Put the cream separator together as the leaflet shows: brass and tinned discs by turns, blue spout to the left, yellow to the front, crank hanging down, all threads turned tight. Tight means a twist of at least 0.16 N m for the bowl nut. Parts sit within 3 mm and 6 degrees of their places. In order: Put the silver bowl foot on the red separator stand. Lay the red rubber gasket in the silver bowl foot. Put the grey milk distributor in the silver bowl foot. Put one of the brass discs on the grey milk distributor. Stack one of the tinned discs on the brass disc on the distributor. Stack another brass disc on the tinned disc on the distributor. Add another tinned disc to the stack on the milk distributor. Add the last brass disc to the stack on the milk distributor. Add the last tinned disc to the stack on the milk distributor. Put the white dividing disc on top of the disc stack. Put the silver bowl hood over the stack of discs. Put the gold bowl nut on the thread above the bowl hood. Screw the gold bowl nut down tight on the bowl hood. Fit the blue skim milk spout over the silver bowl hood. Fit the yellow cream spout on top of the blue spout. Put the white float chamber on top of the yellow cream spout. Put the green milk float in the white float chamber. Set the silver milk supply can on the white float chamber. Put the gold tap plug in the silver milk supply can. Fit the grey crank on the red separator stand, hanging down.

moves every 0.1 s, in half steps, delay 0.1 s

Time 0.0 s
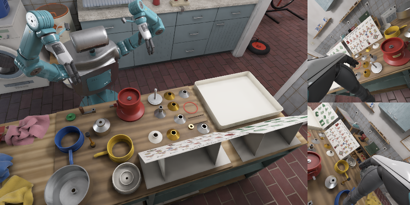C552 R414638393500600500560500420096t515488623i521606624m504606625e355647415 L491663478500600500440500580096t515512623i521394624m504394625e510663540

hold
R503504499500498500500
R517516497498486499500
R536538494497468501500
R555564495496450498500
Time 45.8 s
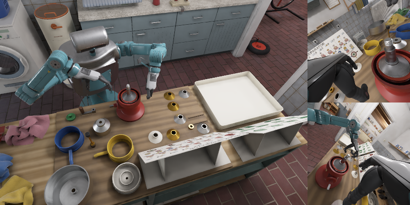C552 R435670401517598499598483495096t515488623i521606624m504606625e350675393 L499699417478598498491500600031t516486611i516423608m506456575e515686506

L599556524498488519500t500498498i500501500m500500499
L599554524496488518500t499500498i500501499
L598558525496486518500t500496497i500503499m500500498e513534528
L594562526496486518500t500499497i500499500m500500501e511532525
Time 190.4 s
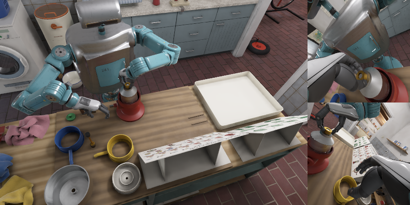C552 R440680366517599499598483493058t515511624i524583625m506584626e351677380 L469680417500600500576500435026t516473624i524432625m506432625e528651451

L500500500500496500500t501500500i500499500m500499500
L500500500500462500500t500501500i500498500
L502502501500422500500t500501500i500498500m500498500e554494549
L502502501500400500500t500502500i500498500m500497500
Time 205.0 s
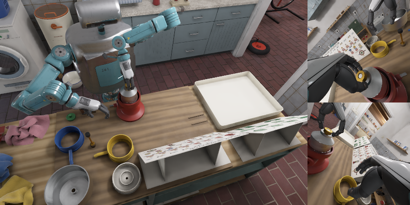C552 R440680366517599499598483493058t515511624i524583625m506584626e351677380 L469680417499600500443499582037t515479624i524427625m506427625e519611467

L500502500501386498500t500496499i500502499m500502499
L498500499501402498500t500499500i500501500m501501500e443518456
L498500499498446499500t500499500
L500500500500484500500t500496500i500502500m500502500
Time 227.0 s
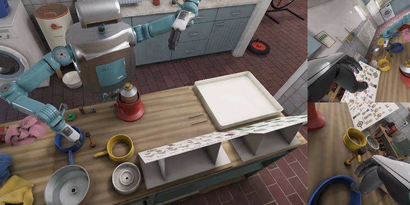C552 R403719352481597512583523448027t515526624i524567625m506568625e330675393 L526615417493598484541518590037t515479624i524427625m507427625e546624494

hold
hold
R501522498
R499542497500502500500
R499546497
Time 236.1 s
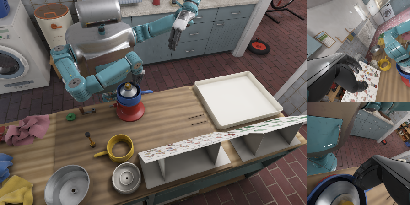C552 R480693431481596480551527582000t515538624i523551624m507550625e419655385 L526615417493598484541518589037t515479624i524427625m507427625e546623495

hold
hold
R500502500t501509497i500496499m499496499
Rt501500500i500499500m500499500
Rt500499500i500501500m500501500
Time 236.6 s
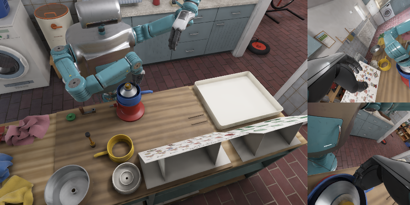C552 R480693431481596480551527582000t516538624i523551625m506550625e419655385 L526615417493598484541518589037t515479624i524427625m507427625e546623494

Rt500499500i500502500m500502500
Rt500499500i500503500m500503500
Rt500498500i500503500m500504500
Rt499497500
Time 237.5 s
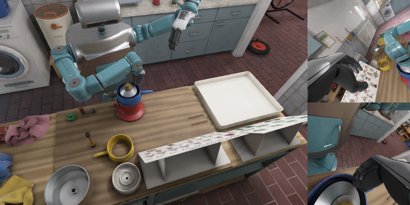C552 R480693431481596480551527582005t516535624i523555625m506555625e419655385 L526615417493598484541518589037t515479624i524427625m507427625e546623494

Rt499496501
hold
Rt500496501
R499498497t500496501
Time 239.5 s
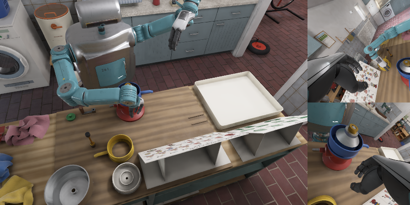C552 R481695380485597481553524582026t515526624i524567625m507567625e410659380 L526615417493598484541518589037t515479624i524427625m507427625e546623495

R465578442499500497500
R469572453
R476558465e482520496
R487542481
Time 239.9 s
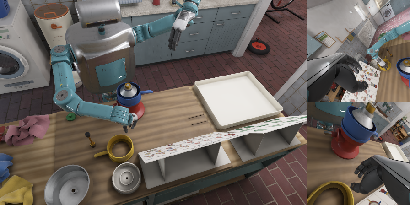C552 R473713365488598482553522582026t515526624i524567625m507567625e403667378 L526615417493598484541518589037t515479624i524427625m507427625e546623495

R493520490
hold
hold
hold
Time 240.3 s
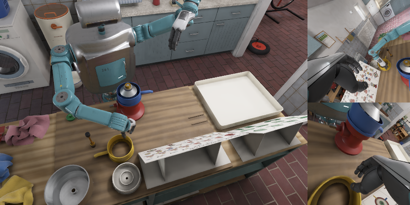C552 R471719363488597481553522582026t515526624i524567625m507567625e402669377 L526615417493598484541518589037t515479624i524427625m507427625e546623494

R500516500
R501532498
R501540498
R499538497
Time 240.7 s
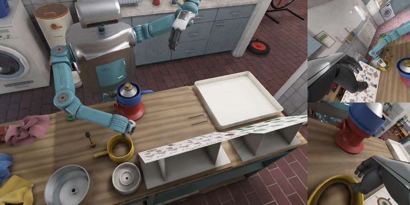C552 R471723362488597481553522582026t515526624i524567625m507567625e402671378 L526615417493598484541518589037t515479624i524427625m507427625e546623494

R498532499
R500524500
R500514500
hold
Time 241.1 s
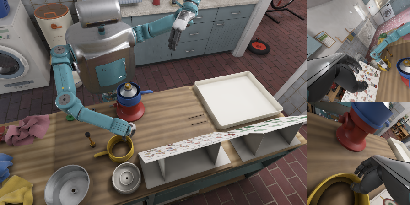C552 R471729362488597481553522582026t515526624i524567625m507567625e403674378 L526615417493598484541518589037t515479624i524427625m507427625e546623494

hold
Rt500502500i500499500m500498500
Rt500504500i500497500m500496500
Rt500504500m500496500
Rt500504500i500497500m500496500
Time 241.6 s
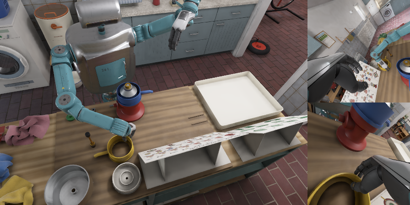C552 R471729362488597481553522582022t515528624i524565625m507565625e403674378 L526615417493598484541518589037t515479624i524427625m507427625e546623494

Rt500504500i500497500m500496500
Ri500497500m500496500
Rt500504500i500497500m500495500
Rt499504500i500497500m500495500
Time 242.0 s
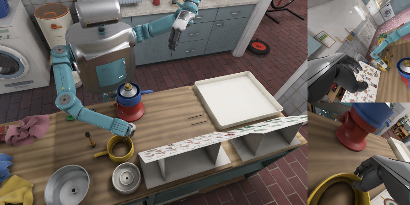C552 R471729362488597481553522582014t516532624i524562625m507560625e403674378 L526615417493598484541518589037t515479624i524427625m507427625e546623494

Rt499504500i500497500m500495500
Rt500504500i500496500m500495500
Rt500504500m500495500
Rt500504500i500496500m500501500
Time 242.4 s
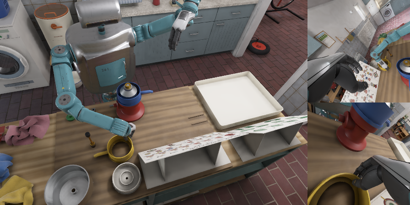C552 R471729362488597481553522582003t515538624i524558625m507554625e403674378 L526615417493598484541518589037t515479624i524427625m507427625e546623494

Ri500496500
Rt500499500
Ri500496500
Rt500506498i499499499m500497499
Rt501513496i498497498m499494497
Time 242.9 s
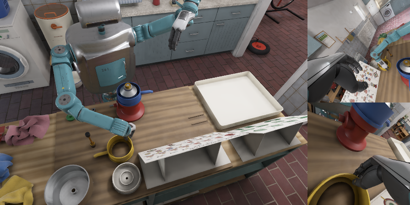C552 R471729362488597481553522582002t515538625i524554625m507556625e403674378 L526615417493598484541518589037t515479624i524427625m507427625e546623494

Rt501511497m499495498
Ri499496498
Rt501510496i499494498m500495498
Rt501512495m500494497
Ri499494498
hold
Rt501512496
R500488500
R500468500
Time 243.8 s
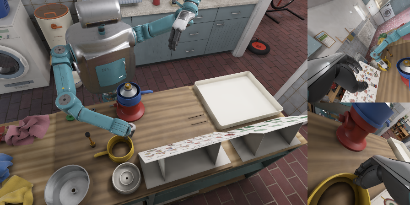C552 R471729362488597481553522582000t515541624i524554625m506553625e403674378 L526615417493598484541518589037t515479624i524427625m507427625e546623494

R500454500
R500454500
R501466498t502515494m499493497
R500484500t502517493i498493497
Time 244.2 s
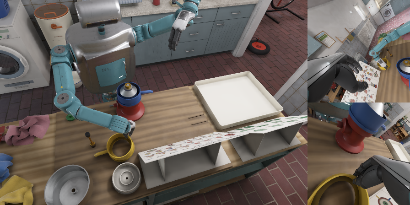C552 R471722362488598481553522582000t515540624i523553625m506554625e402671378 L526615417493598484541518589037t515479624i524427625m507427625e546623494

Rt502519492m499492496
Ri498492497
Rt502518493
R502498501
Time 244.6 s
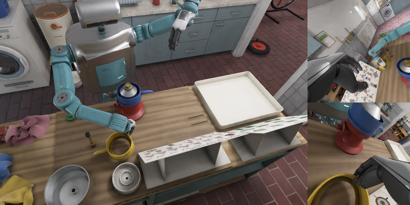C552 R471720362488598482553522582000t515541624i523553625m506553625e402670378 L526615417493598484541518589037t515479624i524427625m507427625e546623494

R508484502499506502500
R516468503497514501500
R523452506497524501500
R530442512499530502500e511464501
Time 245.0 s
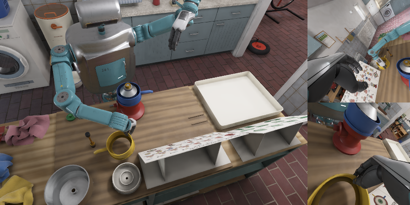C552 R472716362487597482557523579000t515541624i523553625m506553625e403669378 L526615417493598484541518589037t515479624i524427625m507427625e546623494

R533434515499536502500e513458501
R534432518498538504500
R531428519499538502500
R529430522499538502500
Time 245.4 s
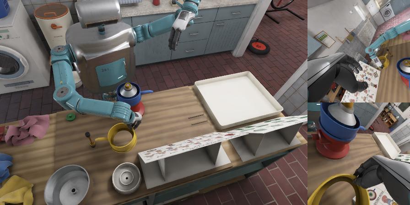C552 R478704365481597485574524563000t515541624i523553625m506553625e406661378 L526615417493598484541518589037t515479624i524427625m507427625e546623494

R527430523499536502500
R525430527499536502500
R522428530499538502500t501518493i499493497
R520430533500538504500e509450513
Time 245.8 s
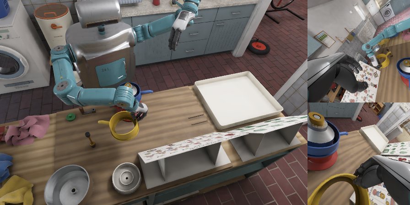C552 R484689370477597491588525540000t515541624i523553625m506553625e409653380 L526615417493598484541518589037t515479624i524427625m507427625e546623494

R515432535500538504500
R513434539501538503500
R509434542501538503500
R506436545501538503500
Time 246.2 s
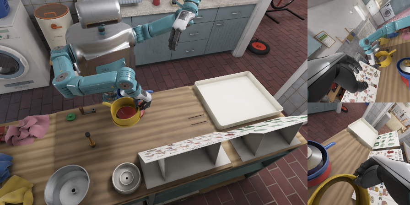C552 R487675378473596498595527515000t514541624i523553625m506553625e411643382 L526615417493598484541518589037t515479624i524427625m507427625e546623494

R501442551501538503500
R498446556501538503500
R494454561501538503500
R490464564501538503500e496464514
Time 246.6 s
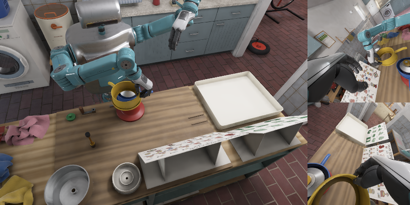C552 R488662389472596506595528489000t514541624i523553625m506553625e411635385 L526615417493598484541518589037t515479624i524427625m507427625e546623494

R487484567501538503500e489468510
R482504567503538503500
R487528553504536502500
R492548536504532502500
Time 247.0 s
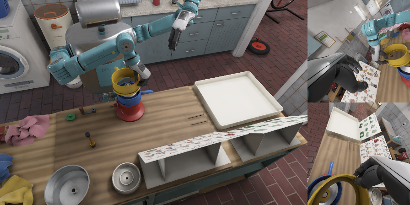C552 R485658403473595514588530463000t514541624i523553625m506554625e410629387 L526615417493598484541518589037t515479624i524427625m507427625e546623494

R496564518502522501500
R499568506
R500560500502502501500
R500544500
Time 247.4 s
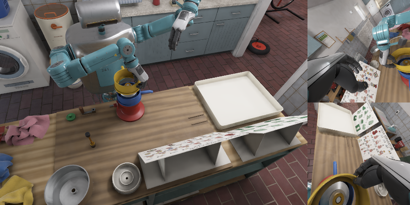C552 R484670408476595519581530450000t514541624i523553625m506554625e409633385 L526615417493598484541518589037t515479624i524427625m507427625e546623494

R500524500
hold
R500500500
Rt500518492m500491495
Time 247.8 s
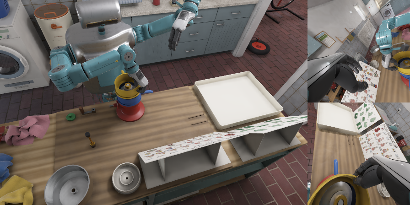C552 R484677408476595519581531450000t514541624i523553625m506554625e409636383 L526615417493598484541518589037t515479624i524427625m507427625e546623494

hold
R500500500500502500500
R500502500497506501500
R501508498497506501500
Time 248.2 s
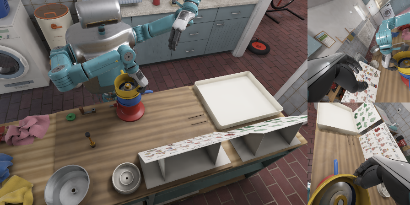C552 R484677408476595519581531450000t514541624i523553624m506554625e409636383 L526615417493598484541518589037t515479624i524427625m507427625e546623494

R500514500e500500500
R500522500e499506497
R498522499e499506497
R500518500
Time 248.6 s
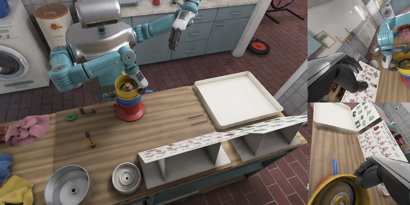C552 R484680408476595519579530447000t514541624i523553624m506554625e409636383 L526615417493598484541518589037t515479624i524427625m507427625e546623494

hold
hold
hold
R500500500t500509497i499497499m500495498
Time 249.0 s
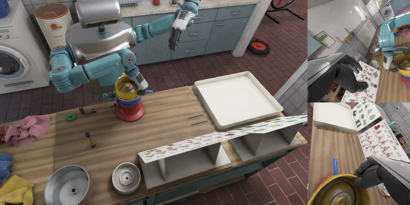C552 R484682408476595519579530447000t514541624i523553624m506554624e409637383 L526615417493598484541518589037t515479624i524427625m507427625e546623494

Rt500501500i500499500m500499500
Rt500499500i500501500m500501500
Rt500499500i500502500m500502500
Rt500498500i500503500m500503500
Rt500498500i500503500m500503500
Rt500492499i500507500m500507500
Rt501493500
Ri500505501
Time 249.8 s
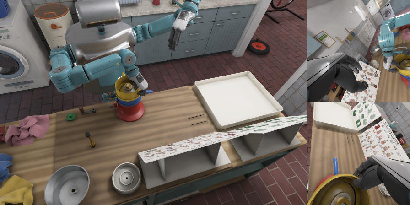C552 R484682408476595519579530447005t514537624i524557625m507557625e409637383 L526615417493598484541518589037t515479624i524427625m507427625e546623494

Rm500502501
hold
hold
R500480500
R498460499t500498500i500502500m500502500
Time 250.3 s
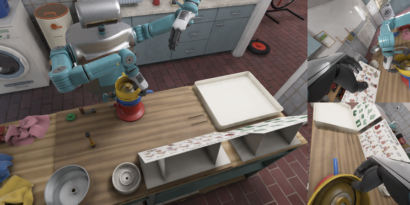C552 R484682408476595519579530447018t515531624i524563626m507563626e409637383 L526615417493598484541518589037t515479624i524427625m507427625e546623494

R495454491t500492500i500508500m500507500
R492460479t500487500i500513500m500513500
R485476451t500483500i500516500m500516500
R479494426t500482500i500517500m500517500
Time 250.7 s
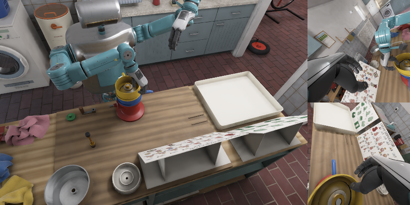C552 R483674406476595519579530447032t515524625i524570626m507570626e408634384 L526615417493598484541518589037t515479624i524427625m507427625e546623494

R476508408t500482500i500517500m500517500
R477514401t500487500i500513500m500513500
R479522398e468520483
R480526396498502499500e474520486
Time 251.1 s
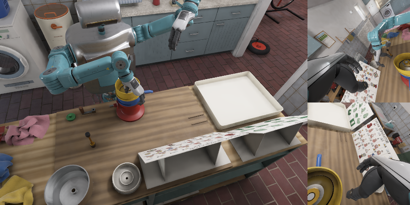C552 R479674391476595519579531447070t515505625i524589626m507589626e400637380 L526615417493598484541518589037t515479624i524427625m507427625e546623494

R481532397495510496500e471520487
R484534400493518492500
R485540403490524489500
R487542404488526488500
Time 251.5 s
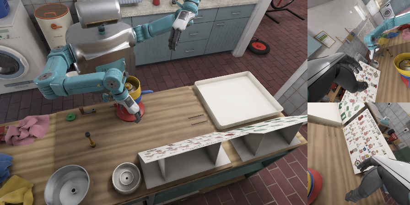C552 R475680367480596518576527442079t515500625i524594626m507594626e395642377 L526615417493598484541518589037t515479624i524427625m507427625e546623494

R489546405485528489500
R490550407485528489500
R493556411484530491500
R494560412483530490500
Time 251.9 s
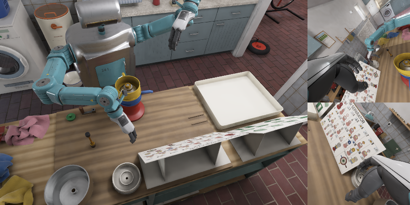C552 R473689349489599513567517428079t515500625i524594626m507594626e390648375 L526615417493598484541518589037t515479624i524427625m507427625e546623494

R497562415483528490500
R498566418484526491500e515528500
R501572421489518495500e529532504
R504572425493510497500
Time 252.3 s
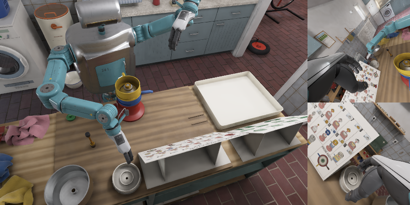C552 R472703328499600503549503413079t515500625i524594626m507594626e392655374 L526615417493598484541518589037t515479624i524427625m507427625e546623494

R504572434
R504566444
R505552460
R505538476
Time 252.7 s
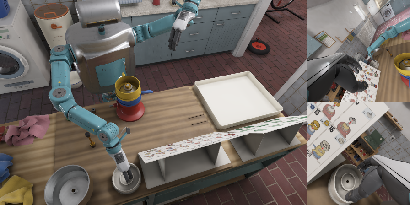C552 R472718314500600501545501411079t515500625i524594626m507594626e401664376 L526615417493598484541518589037t515479624i524427625m507427625e546623495

R505520489
R503508497
hold
R500500500
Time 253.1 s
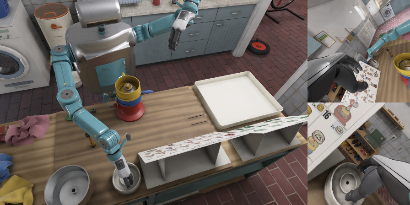C552 R473723310500600500545500411079t515500625i524594626m507594626e406667378 L526615417493598484541518589037t515479624i524427625m507427625e546623495

hold
R500508500
R502524501
R502538501
R502544501
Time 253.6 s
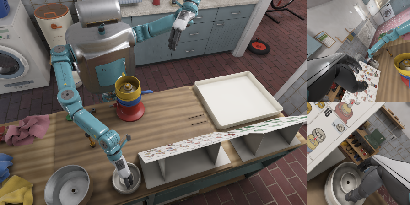C552 R473725310500600500545500411079t515500625i524594626m507594626e406668379 L526615417493598484541518589037t515479624i524427625m507427625e546623495

R502540501
R500532500
R500520500
R502510501
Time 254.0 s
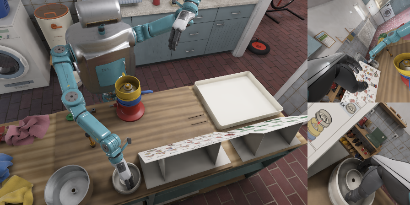C552 R473733310500600500545500411079t515500625i524594626m507594626e409673381 L526615417493598484541518589037t515479624i524427625m507427625e546623495

hold
R500502500
Rt500504500i500497500m500495500
hold
hold
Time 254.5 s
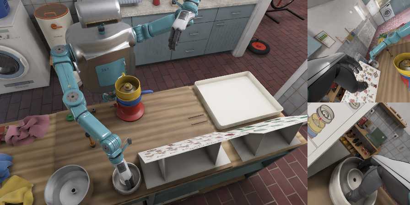C552 R473734310500600499545499411078t515501625i524593626m507593626e409673381 L526615417493598484541518589037t515479624i524427625m507427625e546623495

Rt500503500i500497500m500495500
Rt500504500m500495500
Ri500497500m500495500
Rt500503500i500497500m500495500
